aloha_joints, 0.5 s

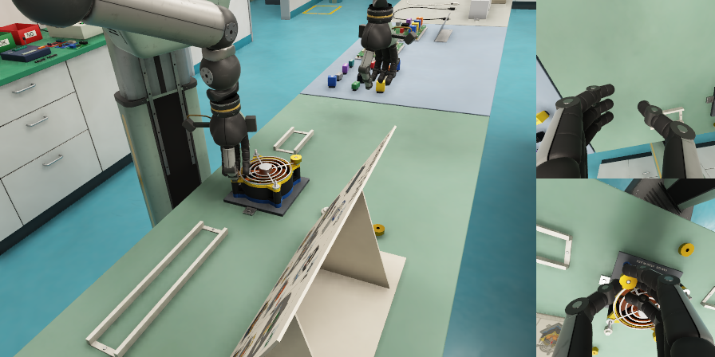R joints 97 18 -115 123 -66 -5 54, 361 -52 78, -3 2 -100, -74 67 4, 17, tips 0 -14 144, 23 5 144, 0 21 147, -23 4 143. L joints 123 81 -125 129 -84 2 -128, 370 394 162, 0 -1 -100, 11 -99 1, 35, tips 0 27 145, 23 -25 147, 0 -25 146, -23 -25 146. Torso joints 757. Base. Camera 1059 -461 573, -68 49 -54, 62 78 -8
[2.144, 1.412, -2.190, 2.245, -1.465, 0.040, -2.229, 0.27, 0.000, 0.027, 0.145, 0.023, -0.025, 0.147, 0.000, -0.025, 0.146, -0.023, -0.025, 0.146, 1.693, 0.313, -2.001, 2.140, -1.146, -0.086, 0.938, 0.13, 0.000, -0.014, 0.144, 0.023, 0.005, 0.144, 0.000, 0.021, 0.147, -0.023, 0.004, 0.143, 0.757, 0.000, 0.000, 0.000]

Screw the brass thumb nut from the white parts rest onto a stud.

[2.137, 1.411, -2.194, 2.238, -1.457, 0.035, -2.234, 0.28, 0.000, 0.027, 0.145, 0.023, -0.024, 0.146, 0.000, -0.025, 0.147, -0.023, -0.025, 0.146, 1.634, 0.347, -1.948, 2.156, -1.204, -0.146, 1.793, 0.00, 0.000, 0.003, 0.136, 0.023, 0.011, 0.147, 0.000, -0.003, 0.138, -0.023, 0.004, 0.143, 0.759, 0.000, 0.000, 0.000]
